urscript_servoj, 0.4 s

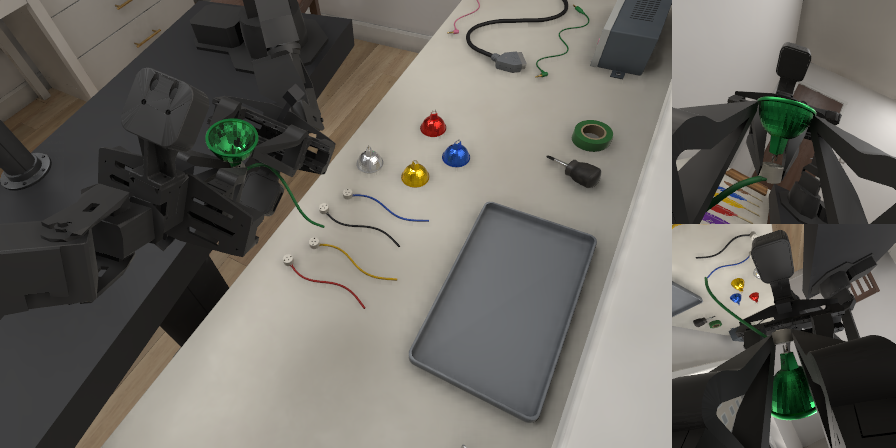R joints 43 11 100 -110 -48 101, 331 -23 1038, -9 88 -48, -98 2 22, 16. L joints 52 33 107 -22 -89 -145, 338 -14 1066, 15 -80 58, -97 1 25, 49. Camera 602 -264 1366, -34 51 -79, 90 41 -12
servoj([0.7484, 0.1896, 1.7518, -1.9161, -0.8394, 1.7563]) # right
rq_move(193) # right
servoj([0.9134, 0.5797, 1.8689, -0.3810, -1.5586, -2.5312]) # left
rq_move(67) # left

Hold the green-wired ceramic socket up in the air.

servoj([0.7484, 0.1895, 1.7547, -1.9183, -0.8412, 1.7639]) # right
rq_move(231) # right
servoj([0.9118, 0.5797, 1.8700, -0.3825, -1.5634, -2.5313]) # left
rq_move(106) # left
